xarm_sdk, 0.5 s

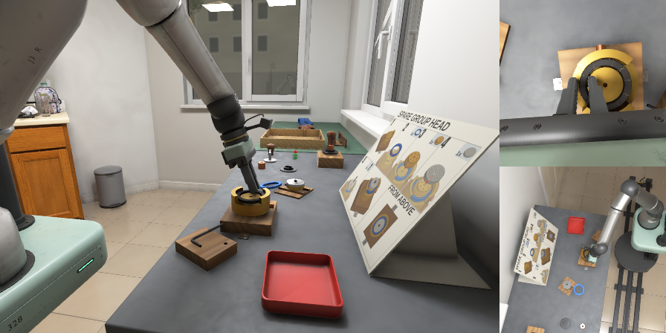R 428 375 81, 35 0 -94, -2 -100 0, 14. Base. Camera 541 -276 326, -18 94 -28, 98 19 0
arm.set_servo_cartesian([428.3, 374.7, 80.7, -179.9, -20.3, -1.0])
arm.set_gripper_position(109)
base.move(0.0, 0.0, 0.0)

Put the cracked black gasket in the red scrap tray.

arm.set_servo_cartesian([428.2, 374.9, 90.2, -179.9, -20.3, -1.0])
arm.set_gripper_position(0)
